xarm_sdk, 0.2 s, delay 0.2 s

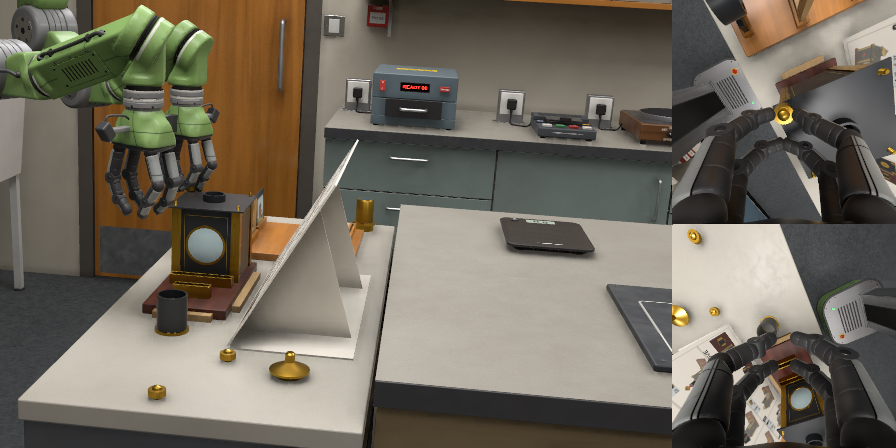R 458 -355 199, 0 0 -100, -91 42 0, 14, tips 18 -15 147, 18 15 147, -18 14 146, -18 -15 147. L 446 -47 167, 0 0 -100, 90 -43 0, 17, tips 19 15 146, 18 -17 146, -18 -5 142, -18 5 142. Base. Camera 863 -1706 543, -8 97 -25, 99 9 6
right.set_servo_cartesian([457.7, -355.0, 199.2, 179.8, 0.0, -114.8])
right.set_gripper_position(93)
right.move_thumb(18.4, -15.2, 146.7)
right.move_index(18.4, 14.7, 146.6)
right.move_middle(-18.4, 14.5, 146.5)
right.move_ring(-18.4, -14.7, 146.6)
left.set_servo_cartesian([446.0, -47.4, 167.2, 180.0, -0.1, 64.7])
left.set_gripper_position(111)
left.move_thumb(18.9, 15.4, 145.6)
left.move_index(18.4, -17.1, 146.1)
left.move_middle(-18.4, -5.0, 141.8)
left.move_ring(-18.4, 4.5, 141.8)
base.move(0.0, 0.0, 0.0)

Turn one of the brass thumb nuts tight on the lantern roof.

right.set_servo_cartesian([457.8, -354.9, 199.2, 179.8, -0.1, -114.8])
right.set_gripper_position(96)
right.move_thumb(18.4, -15.3, 146.8)
right.move_index(18.4, 15.0, 146.7)
right.move_middle(-18.4, 14.8, 146.6)
right.move_ring(-18.4, -15.1, 146.7)
left.set_servo_cartesian([446.2, -46.6, 167.5, 180.1, -0.1, 64.4])
left.set_gripper_position(71)
left.move_thumb(18.9, 16.5, 145.6)
left.move_index(18.4, -17.2, 147.2)
left.move_middle(-18.4, -5.0, 142.9)
left.move_ring(-18.4, 4.6, 142.8)
